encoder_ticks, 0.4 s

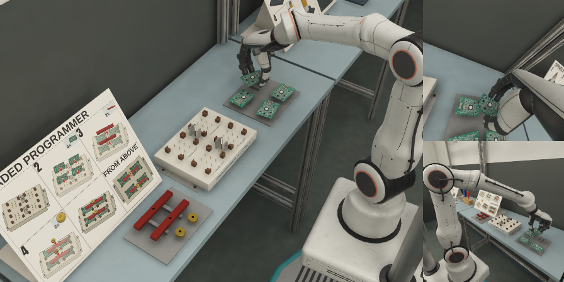R joints 30 -5 120 -8 31 -7, 535 -249 83, 2 -1 -100, 86 -50 2, 49, tips 21 30 176, 34 99 178, 9 100 178, -14 58 88, -30 57 79. Torso joints 396. Base. Camera 20 961 1121, 34 -61 -71, -88 -48 0
2387,1992,3417,1952,2395,1971,49,21,30,176,34,99,178,9,100,178,-14,58,88,-30,57,79,396,0,0,2048

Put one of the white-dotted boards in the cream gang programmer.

2303,1973,3431,1652,2467,2385,34,22,34,176,34,97,177,9,98,177,-15,58,87,-30,56,80,396,0,0,2048
